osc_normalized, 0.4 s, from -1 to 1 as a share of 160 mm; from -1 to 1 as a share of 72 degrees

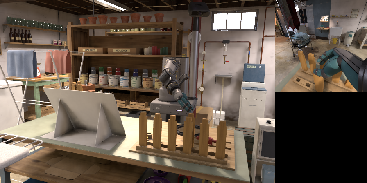R 699 262 213, 0 71 -71, 100 -1 0, 21, tips 13 22 104, 20 56 106, 6 56 106. Base. Camera 1741 411 461, -92 -36 -17, -36 93 1

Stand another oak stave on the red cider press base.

[-0.010, -0.005, -0.152, 0.000, 0.000, -0.003, 0.74, 0.002, 0.026, 0.000, 0.000, -0.040, 0.000, 0.000, -0.041, 0.000, 0.000, 0.000, 0.000]
